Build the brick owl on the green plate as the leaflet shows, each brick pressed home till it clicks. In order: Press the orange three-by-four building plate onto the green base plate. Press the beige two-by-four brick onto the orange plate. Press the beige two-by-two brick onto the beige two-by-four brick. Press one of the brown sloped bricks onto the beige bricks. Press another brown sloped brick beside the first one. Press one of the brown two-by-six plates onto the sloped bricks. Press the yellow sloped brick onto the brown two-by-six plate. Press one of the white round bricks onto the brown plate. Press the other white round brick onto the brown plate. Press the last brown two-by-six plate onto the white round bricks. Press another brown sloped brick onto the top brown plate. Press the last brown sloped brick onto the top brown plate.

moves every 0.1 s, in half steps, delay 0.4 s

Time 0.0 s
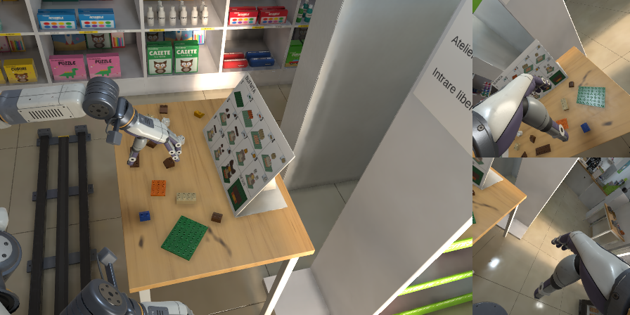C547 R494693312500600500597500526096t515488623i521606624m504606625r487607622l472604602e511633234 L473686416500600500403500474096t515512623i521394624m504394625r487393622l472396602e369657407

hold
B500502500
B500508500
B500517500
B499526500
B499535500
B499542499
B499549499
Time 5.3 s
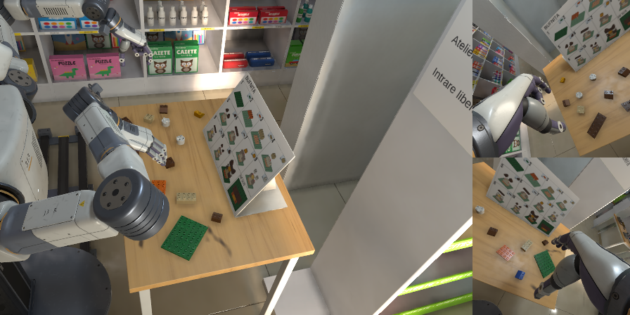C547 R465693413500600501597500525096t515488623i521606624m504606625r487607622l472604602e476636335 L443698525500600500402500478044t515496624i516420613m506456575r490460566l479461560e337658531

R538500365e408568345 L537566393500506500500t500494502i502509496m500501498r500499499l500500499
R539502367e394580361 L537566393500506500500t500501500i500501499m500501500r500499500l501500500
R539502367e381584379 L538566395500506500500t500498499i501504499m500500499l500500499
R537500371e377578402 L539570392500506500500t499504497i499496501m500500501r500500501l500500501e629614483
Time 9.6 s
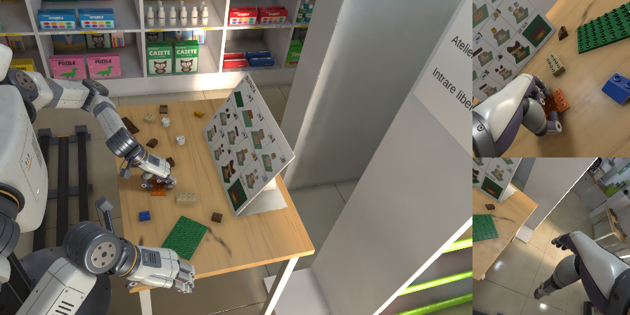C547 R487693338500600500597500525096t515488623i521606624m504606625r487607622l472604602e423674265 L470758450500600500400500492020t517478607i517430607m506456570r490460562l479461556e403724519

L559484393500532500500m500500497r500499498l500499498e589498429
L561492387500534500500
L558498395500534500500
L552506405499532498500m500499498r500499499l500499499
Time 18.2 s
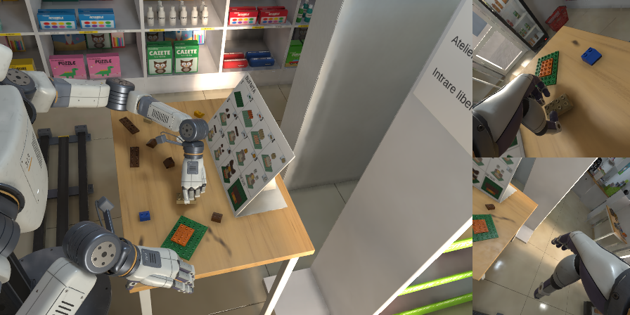C547 R487693338500600500597500525096t515488623i521606624m504606625r487607622l472604602e423674265 L494754440500600500492500600020t517477606i517429607m506456574r490460566l479461559e428712509

Lt500501500i500500501m500500501r500500501
Lt500500501
Lt501496501i501504501
Li501505500
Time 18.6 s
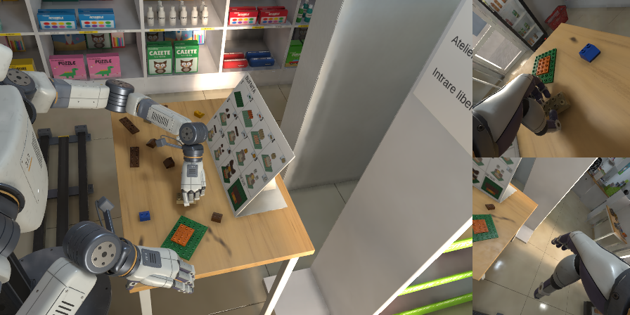C547 R487693338500600500597500525096t515488623i521606624m504606625r487607622l472604602e423674265 L494756440500600500492500600016t517475606i517432608m506457574r490460566l479461560e428713509

Lt501495500i501506500
Lt500499499i500501499
Lt500498498i500504498m500500499r500500499l500500499
Lt500494497i501507496m500500497r500500497l500500497
L502498499t501491497i502510496
L501486497500496500500t501493498i501507497m500500497r500500497
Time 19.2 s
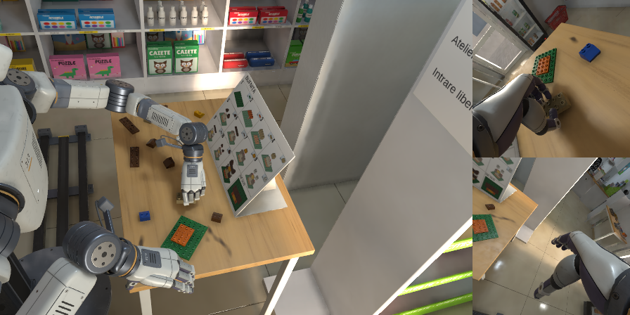C547 R487693338500600500597500525096t515488623i521606624m504606625r487607622l472604602e423674265 L494756440500600500492500600012t517472607i518435609m506457574r490460566l479461560e428713509

L502474490500490500500t501496499i501505499m500500497r500500497l501499497
L501470472500476500500m500500497r500500497
L503472449500458500500t500497498i500504499m500500497r500500497
L503476431500444500500i500504498m500500497r500500497l500500498
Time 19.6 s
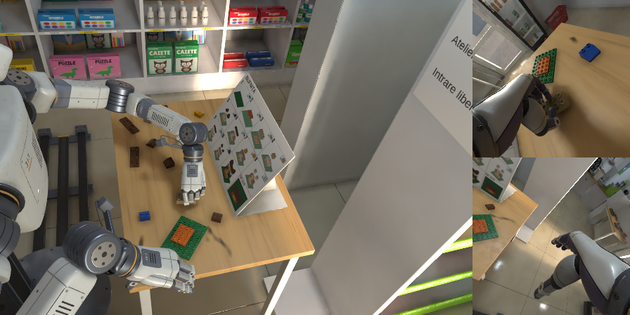C547 R487693338500600500597500525096t515488623i521606624m504606625r487607622l472604602e423674265 L494756439500600500491500600008t517470606i518438607m506456572r490460564l479461557e428712509

L504478421500434500500m500500497l500500498
L503482419500430500500m500500497r500499498
L503488419500430500500t500497498i501506497m500500497l500499498
L504492426500436500500t500496497i501507496m500499498r500499498
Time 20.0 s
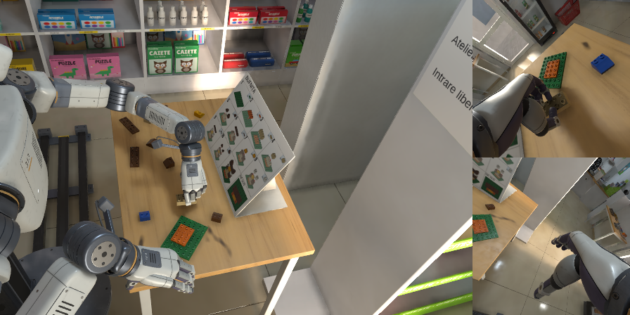C547 R487693338500600500597500525096t515488623i521606624m504606625r487607622l472604602e423674265 L495749430500600500464500593008t518470607i518438608m506456567r490460560l479460554e430712508

L504496433500442500500t500495497i501508496m500499498r499499499
L503502445499450498500t500494496i502509495m500499499r499499499l500499499
L503510458499460498500t500493496r499499499
L501516477500478500500t500494497i501508496r500499499
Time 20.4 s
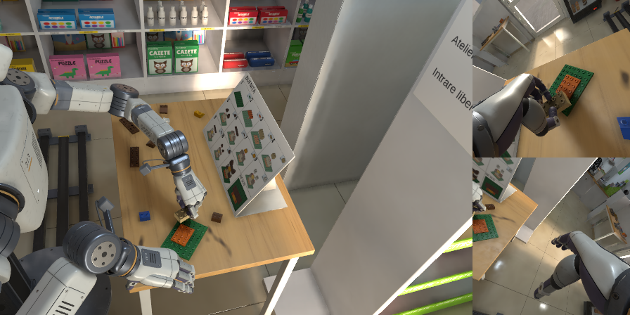C547 R487693338500600500597500525096t515488623i521606624m504606625r487607622l472604602e423674265 L496746416500600500429499570008t518469606i518438608m506456564r491459558l479459552e436714499

L500520491500492500500t500497498i501505497r500499499
L500516500t500498499i501504498r500499500
Lt500498498
Ll500500501
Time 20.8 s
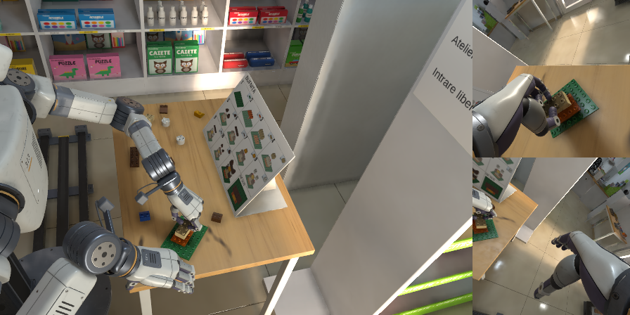C547 R487693338500600500597500525096t515488623i521606624m504606625r487607622l472604602e423674265 L496748404500600500410500543008t518469606i518438608m506455563r490458556l478458551e439718488

hold
hold
L501502502
L501504502500502500500
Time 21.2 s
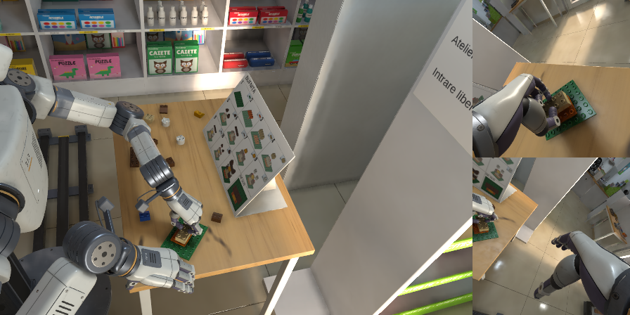C547 R487693338500600500597500525096t515488623i521606624m504606625r487607622l472604602e423674265 L496750404500600500409500542008t518469606i518438608m506455563r490458556l478458551e438719488

L499506503
L498508501
L500508500e501496502
L500506500
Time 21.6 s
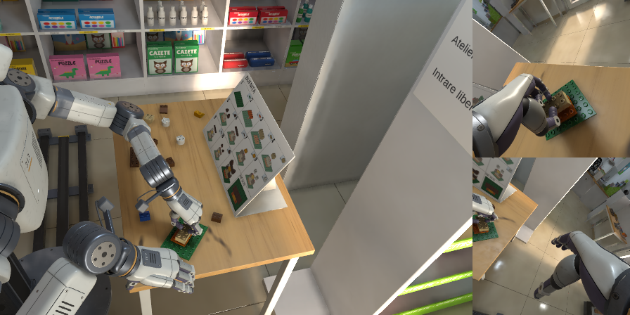C547 R487693338500600500597500525096t515488623i521606624m504606625r487607622l472604602e423674265 L496750405500600500409500542008t518469606i518438608m506455563r490458557l478458552e438719488

hold
L500504500
hold
Li501506497
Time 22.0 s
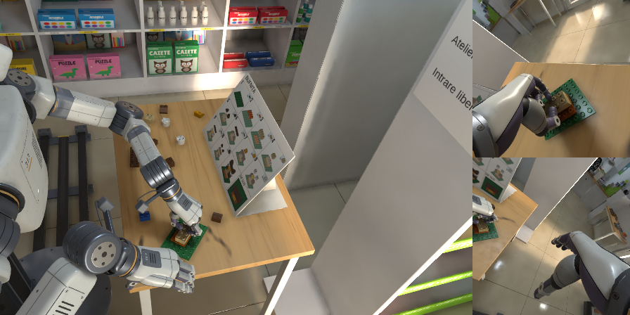C547 R487693338500600500597500525096t515488623i521606624m504606625r487607622l472604602e423674265 L496751405500600500410500543008t518469606i518438608m506455563r490458557l478458552e438719489

Lt499497498
Lt499496498i501507496
Lt500495498i502509496l500500499
L500508500t500494497i502510495r500499499
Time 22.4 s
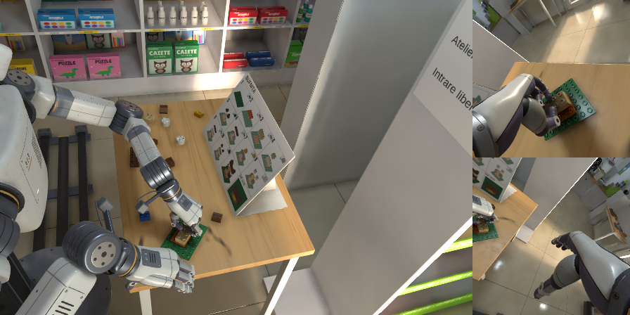C547 R487693338500600500597500525096t515488623i521606624m504606625r487607622l472604602e423674265 L496752405500600500410500543008t518469606i518437608m506455563r490458557l478458552e438719489

L500514500t500493497
L500520500
L500524500
L501528502
L501532502
L501536502
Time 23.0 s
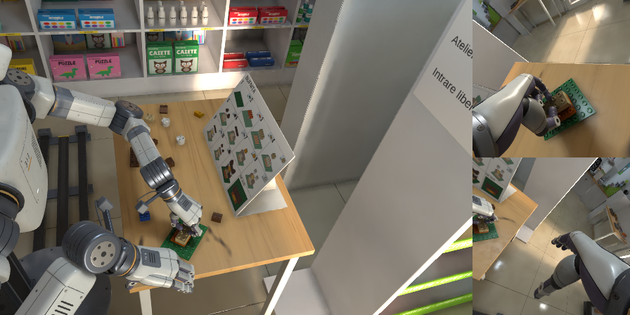C547 R486693338500600500597500525096t515488623i521606624m504606625r487607622l472604602e423674265 L496752405501600500410501543008t518469606i518437607m506455563r490457556l478458551e438719489

L500538500502500504500
L500536500505500509500
L502534499506500512500
L500530500506500508500
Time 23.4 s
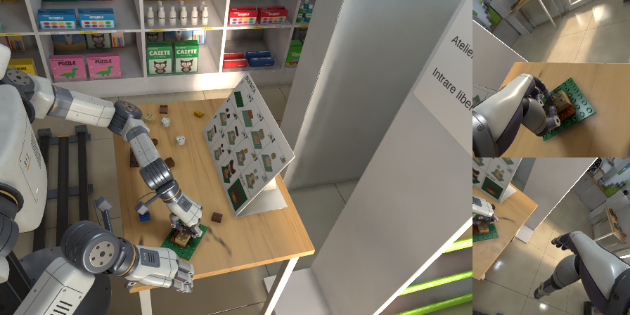C547 R486692338500600500597500525096t515488623i521606624m504606625r487607622l472604602e423674265 L496753405502600499410502543008t518469605i518437606m506455563r490457556l478458551e437720489

L500524500504500503500
L500518500
L500512500500500500500
L500506500
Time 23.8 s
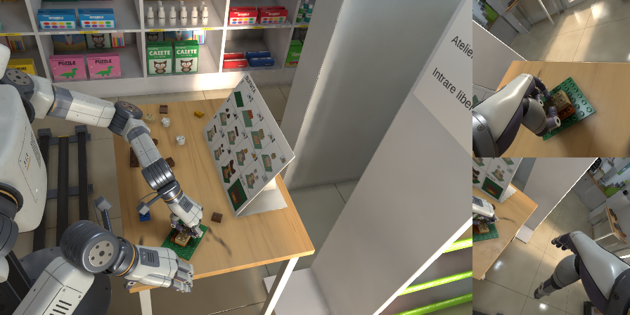C547 R486693338500600500597500525096t515488623i521606624m504606625r487607622l472604602e423674265 L496753405499600501410498543009t518470605i518437606m506455563r490457556l478458551e438719488

L500502500499500498500
L500502500
R500500500
hold
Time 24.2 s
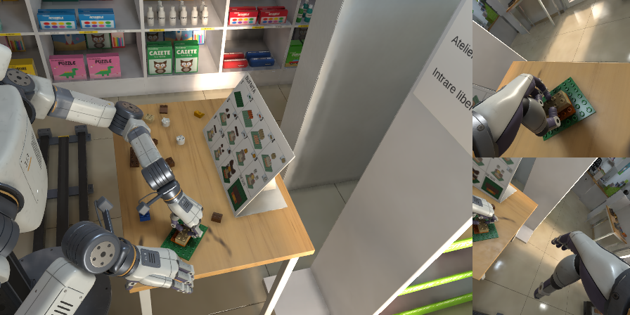C547 R487693338500600500597500525096t515488623i521606624m504606625r487607622l472604602e423674265 L496753405499600500410499543008t518470606i518438607m506455563r490457556l478458551e438720489

hold
L500500500t500496498i501505498
Lt500501500i500501500
L500498500t500502500i500498500
L500494500t500505500i500495500
L499482503i499494500
L497472508m500501505r500502504l501502503
L487472536t499501500m500502507r500501503l500501503
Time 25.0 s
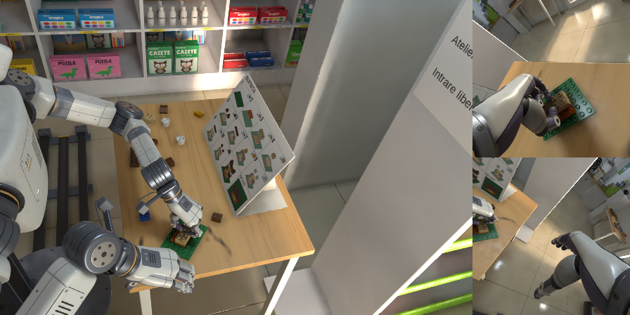C547 R487693338500600500597500525096t515488623i521606624m504606625r487607622l472604602e423674265 L496753405500600500410500543009t518470607i518438608m506455563r490457556l478458551e438720489

L474478572500498500500i500499500m500501509r500502507l501502506
L463486603500496500500m500500506r500500504l500501503e448488590
L457490617m500499504r500501503l501502503e432482603
L454492625500498500500r500500502l501501503e418480603
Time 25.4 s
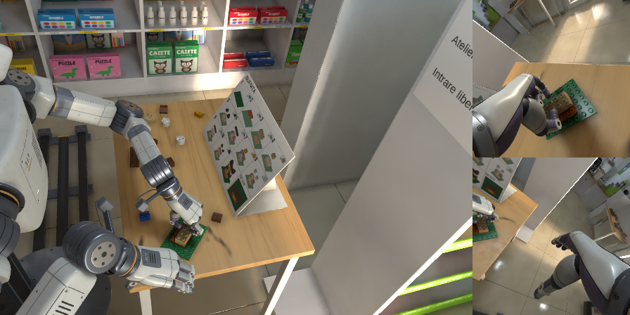C547 R487693338500600500597500525096t515488623i521606624m504606625r487607622l472604602e423674265 L496749406500600500410500543016t518475607i517432608m506456565r490458558l478459552e438718491

L454494625500496500500r500500502e407476598
L454498625m500500501r500500502e399468593
L457498621501498502500r500500502l500500501
L455498622501496502500
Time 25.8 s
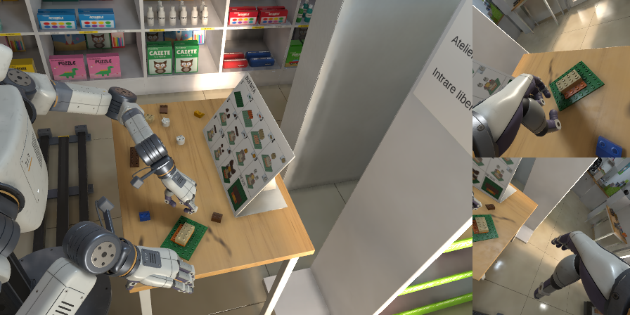C547 R487693338500600500597500525096t515488623i521606624m504606625r487607622l472604602e423674265 L487745431501600500409500541016t517475607i517432608m506456573r490459563l478461557e424715512

L455498622r500501501
L453500623500498500500
L456500624500496500500
L456500624
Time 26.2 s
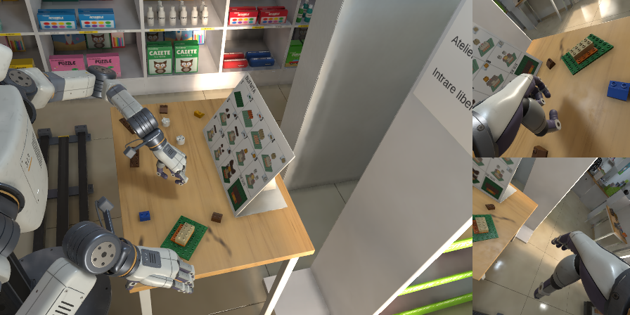C547 R487693338500600500597500525096t515488623i521606624m504606625r487607622l472604602e423674265 L477745457500600500408500539016t517475607i517432608m506456574r490459565l479462559e402707529

L455502622
L454502625500496500500
L456502624
L456504624500496500500
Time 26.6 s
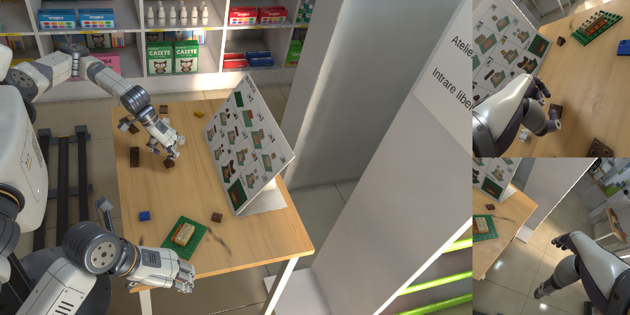C547 R487693338500600500597500525096t515488623i521606624m504606625r487607622l472604602e423674265 L468745482500600500407500537016t517475607i517432608m506456574r490460566l479462559e377694539

L457506621
L460506609501498502500
L465508597501498502500
L472510580500498500500
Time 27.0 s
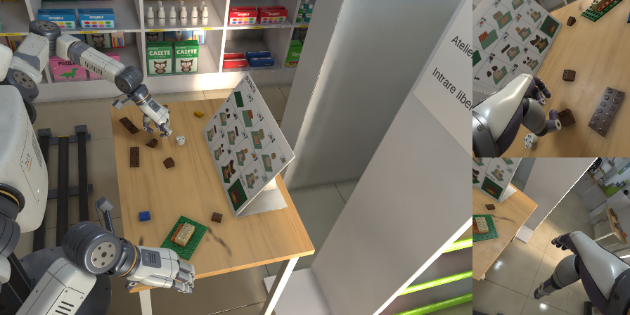C547 R487693338500600500597500525096t515488623i521606624m504606625r487607622l472604602e423674265 L458745509501600500406501535016t517475607i517432608m506456574r490460566l479462559e359679540

L478512561500498500500
L485514537
L494516514
L499512503
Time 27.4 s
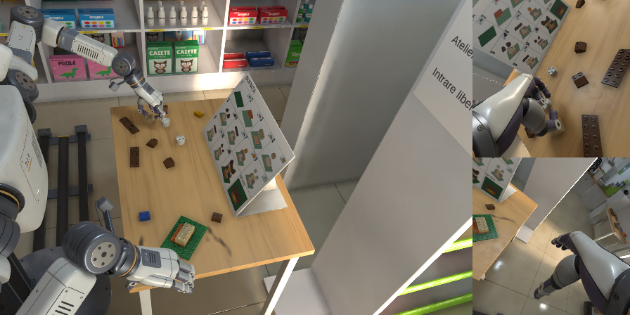C547 R487693338500600500597500525096t515488623i521606624m504606625r487607622l472604602e423674265 L451746529500600500406500533016t517475607i517432608m506456574r490460566l479462559e352671538

hold
hold
hold
L501512497
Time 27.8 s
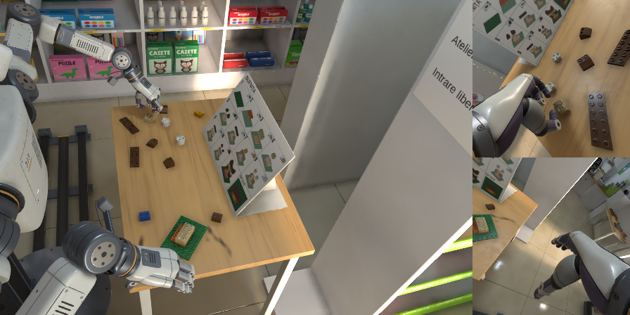C547 R487693338500600500597500525096t515488623i521606624m504606625r487607622l472604602e423674265 L449749534500600500405500533016t517475607i517432608m506456574r490460566l479462559e352670538

L501522497
L499528498
L500524500
L500518500
L500512500
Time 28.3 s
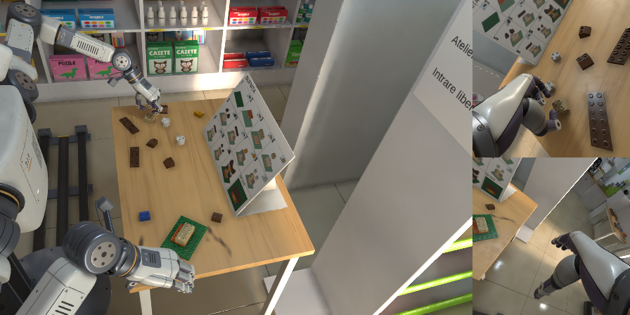C547 R487693338500600500597500525096t515488623i521606624m504606625r487607622l472604602e423674265 L449752534500600500405500533016t517475607i517432608m506456574r490460566l479462559e352671538

hold
hold
L500500500
hold
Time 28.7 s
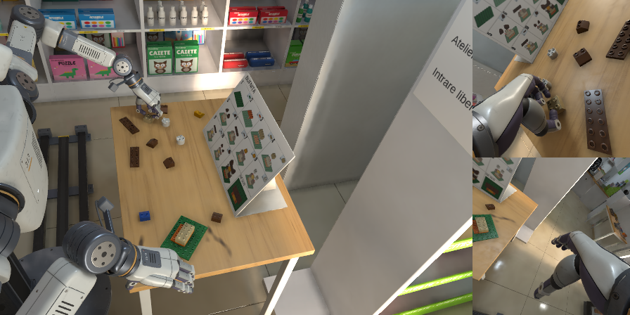C547 R487693338500600500597500525096t515488623i521606624m504606625r487607622l472604602e423674265 L449756534500600500405500532016t517475607i517432608m506456574r490460566l479462559e353673539

Lt501495500i501505500
hold
Li500505500
Lt500501500i499500500
Lt500498498i500503498m500500499r500500499l500499500
Lt500494497i501507497m500500497r500500497l501499498
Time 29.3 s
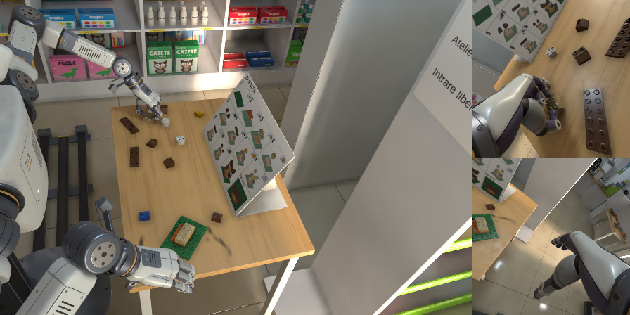C547 R487693338500600500597500525096t515488623i521606624m504606625r487607622l472604602e423674265 L449756534500600500405500533012t517472607i518435608m506456574r490460566l479462559e353673539

L500498500t501491496i502509496l501499497
L501488497m500500497r500500497
L505474488t501492497i502509497m500500497r500500497l501500498
L516466460m500500497r500500497l500500498
